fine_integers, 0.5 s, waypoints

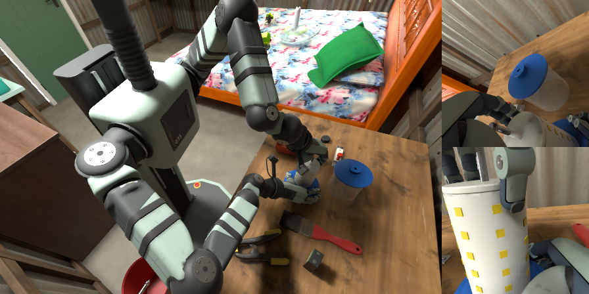R 511 47 795, 30 77 -56, 93 -37 -2, 81, tips 18 -22 99, 21 86 105, 6 91 105, -8 91 102. L 505 48 902, 0 2 -100, -78 -63 -1, 49, tips 14 -9 104, 19 -71 105, 5 -70 105, -8 -36 47. Base. Camera 433 -351 1398, -31 59 -75, 93 36 -10
51100,4701,79526,-19805,-13256,-10356,8060,1786,-2165,9872,2064,8647,10513,552,9144,10541,-808,9067,10227,50532,4844,90191,-28207,13498,122,4882,1372,-893,10443,1933,-7096,10542,499,-6975,10484,-823,-3586,4650,0,0,0

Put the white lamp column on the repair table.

51048,4691,78955,-19751,-13483,-10391,8060,1808,-2224,9840,2065,8759,10510,561,9250,10543,-807,9170,10225,50605,5320,94531,-27033,15684,157,3390,1483,-2991,10114,1893,-6246,10527,545,-5937,10308,-820,-3543,4684,5,-8,1
